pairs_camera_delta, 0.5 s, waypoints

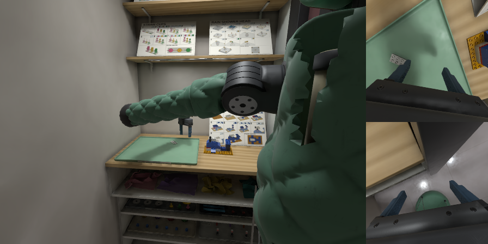R 585 264 860, 11 85 52, 95 7 -32, 110. L 18 90 1336, 0 98 21, 67 16 -73, 80. Base. Camera 472, 0 -98 -22

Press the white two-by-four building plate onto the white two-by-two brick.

R: position x=+0 y=+0 z=+0 | L: position x=-87 y=+23 z=+51 rotation rx=+0.4 ry=+14.6 rz=+3.5
